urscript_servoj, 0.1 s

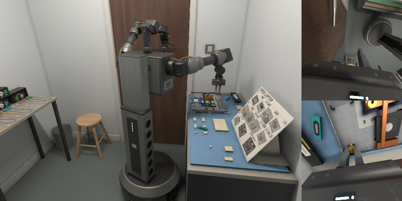R joints 99 33 -122 74 -65 14 -73, 607 -361 850, 1 0 -100, -42 91 -1, 16. L joints 133 15 -121 92 -71 41 94, 537 160 1123, 0 1 -100, -93 -37 -1, 38. Torso joints 698. Base. Camera -1061 -849 1509, 73 55 -40, 59 -81 -4
servoj([1.7310, 0.5845, -2.1356, 1.2980, -1.1381, 0.2436, -1.2778]) # right
rq_move(217) # right
servoj([2.3284, 0.2572, -2.1129, 1.6046, -1.2420, 0.7110, 1.6369]) # left
rq_move(168) # left
set_torso([0.698])
set_base([0.000, 0.000, 0.0000])

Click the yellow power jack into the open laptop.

servoj([1.7288, 0.5833, -2.1354, 1.2986, -1.1372, 0.2446, -1.2769]) # right
rq_move(203) # right
set_base([0.000, 0.000, 0.0003])
